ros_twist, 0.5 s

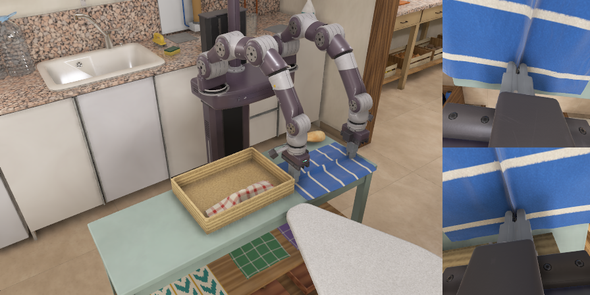R 522 -146 14, -1 -1 -100, 100 -5 0, 4. L 536 136 14, -1 0 -100, -100 6 1, 3. Base. Camera 1290 -893 844, -72 43 -55, 53 84 -5

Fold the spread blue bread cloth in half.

right_twist: {linear: {x: 0.008, y: -0.001, z: 0.031}, angular: {x: 0.00, y: 0.00, z: 0.00}}
right_gripper: {position: 0.000}
left_twist: {linear: {x: 0.008, y: -0.002, z: 0.028}, angular: {x: -0.01, y: 0.00, z: 0.00}}
left_gripper: {position: 0.000}
cmd_vel: {linear: {x: 0.000, y: 0.000}, angular: {z: 0.000}}
